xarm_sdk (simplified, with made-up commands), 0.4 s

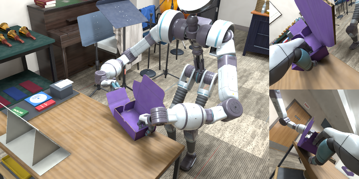R 592 -237 878, 31 75 -59, 22 54 81, 58, tips 21 18 153, 30 97 154, 6 97 154. L 710 84 829, -3 -8 -100, 34 94 -8, 3, tips 23 -48 151, 30 -72 153, 6 -71 152. Base. Camera 1692 750 1841, -68 -52 -52, -62 78 2
right.set_servo_cartesian([592.4, -236.7, 877.9, 126.0, 0.3, 157.4])
right.set_gripper_position(416)
right.move_thumb(21.2, 18.3, 153.3)
right.move_index(30.3, 97.0, 154.5)
right.move_middle(5.7, 96.8, 154.4)
left.set_servo_cartesian([710.4, 84.1, 828.8, -175.4, -0.1, 160.3])
left.set_gripper_position(24)
left.move_thumb(22.5, -47.7, 151.2)
left.move_index(29.6, -72.0, 152.9)
left.move_middle(6.5, -70.8, 151.8)
base.move(0.0, 0.0, 0.0)

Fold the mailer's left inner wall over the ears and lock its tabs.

right.set_servo_cartesian([615.4, -169.4, 903.8, 124.0, -0.1, 164.7])
right.set_gripper_position(420)
right.move_thumb(21.2, 19.0, 153.2)
right.move_index(29.4, 97.6, 154.5)
right.move_middle(5.7, 98.2, 154.6)
left.set_servo_cartesian([709.8, 82.7, 815.9, -175.6, -0.4, 160.4])
left.set_gripper_position(0)
left.move_thumb(23.5, -68.3, 143.2)
left.move_index(29.5, -59.0, 148.4)
left.move_middle(6.6, -66.0, 150.2)
